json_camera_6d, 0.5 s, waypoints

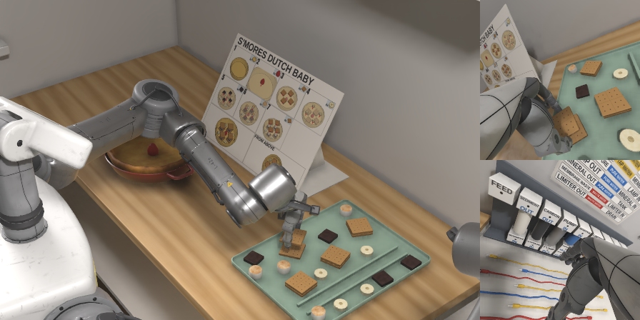R 449 272 1223, 1 82 57, 97 -15 19, 104, tips 9 -10 133, 25 112 135, 7 113 135, -11 113 131. L 120 165 1706, 1 82 57, -32 54 -77, 30, tips 13 -18 134, 17 -80 135, 7 -48 70, -11 -45 62. Base. Camera 1163, -1 -82 -57
{"right": {"position": [0.449, 0.272, 1.223], "rotation": [-0.243, -0.552, 0.798, 0.970, -0.146, 0.195], "gripper": 0.104, "thumb": [0.009, -0.010, 0.133], "index": [0.025, 0.112, 0.135], "middle": [0.007, 0.113, 0.135], "ring": [-0.011, 0.113, 0.131]}, "left": {"position": [0.120, 0.165, 1.706], "rotation": [0.946, 0.176, -0.273, -0.325, 0.543, -0.774], "gripper": 0.030, "thumb": [0.013, -0.018, 0.134], "index": [0.017, -0.080, 0.135], "middle": [0.007, -0.048, 0.070], "ring": [-0.011, -0.045, 0.062]}, "base": [0.000, 0.000, 0.000]}

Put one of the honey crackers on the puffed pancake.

{"right": {"position": [0.449, 0.272, 1.223], "rotation": [-0.243, -0.552, 0.797, 0.970, -0.146, 0.195], "gripper": 0.104, "thumb": [0.009, -0.010, 0.133], "index": [0.025, 0.112, 0.135], "middle": [0.007, 0.113, 0.135], "ring": [-0.011, 0.113, 0.131]}, "left": {"position": [0.117, 0.146, 1.699], "rotation": [0.946, 0.177, -0.272, -0.324, 0.543, -0.775], "gripper": 0.015, "thumb": [0.014, -0.025, 0.133], "index": [0.017, -0.073, 0.134], "middle": [0.007, -0.048, 0.070], "ring": [-0.011, -0.045, 0.063]}, "base": [0.000, 0.000, 0.000]}
